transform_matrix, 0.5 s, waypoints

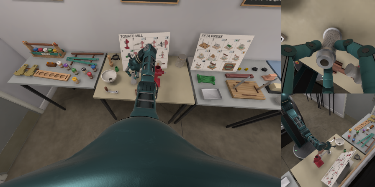R 627 42 97, 1 18 -98, 0 -98 -18, 28, tips 0 -23 153, 19 11 153, -19 11 153. Base. Camera 97 -2 721, 51 -1 -86, -2 -100 0
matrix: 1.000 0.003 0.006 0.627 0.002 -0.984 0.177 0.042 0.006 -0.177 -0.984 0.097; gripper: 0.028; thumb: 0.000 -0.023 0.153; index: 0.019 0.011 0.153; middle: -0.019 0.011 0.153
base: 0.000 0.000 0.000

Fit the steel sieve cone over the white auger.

matrix: 1.000 0.001 -0.004 0.627 0.002 -0.986 0.169 0.042 -0.004 -0.169 -0.986 0.097; gripper: 0.019; thumb: 0.000 0.010 0.134; index: -0.020 -0.011 0.122; middle: 0.020 -0.012 0.122
